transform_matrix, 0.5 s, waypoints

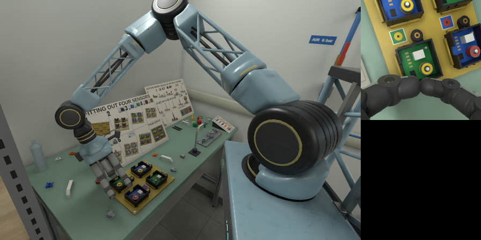R 562 -125 72, -38 -10 -92, -66 72 19, 0, tips 0 -12 158, 30 124 157, 0 8 161, -30 125 157. Base. Camera 250 362 584, 12 -89 -43, -98 -17 8
matrix: -0.646 -0.662 -0.381 0.562 -0.681 0.725 -0.105 -0.125 0.346 0.192 -0.919 0.072; gripper: 0.000; thumb: 0.000 -0.012 0.158; index: 0.030 0.124 0.157; middle: 0.000 0.008 0.161; ring: -0.030 0.125 0.157
base: 0.000 0.000 0.000

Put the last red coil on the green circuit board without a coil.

matrix: -0.629 -0.678 -0.382 0.614 -0.698 0.708 -0.108 -0.131 0.344 0.199 -0.918 0.102; gripper: 0.032; thumb: 0.000 -0.029 0.159; index: 0.030 0.125 0.157; middle: 0.000 0.026 0.160
